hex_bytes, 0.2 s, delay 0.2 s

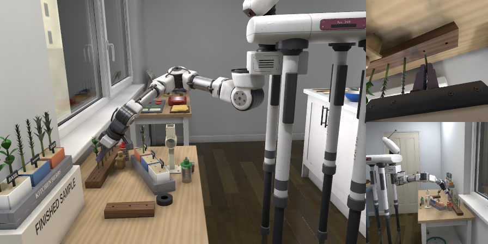R -357 446 1147, -57 82 10, -18 0 -98, 4. Base. Camera 539, -1 25 97, 100 3 0

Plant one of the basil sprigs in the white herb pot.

8778977566B67FF628F11800800800
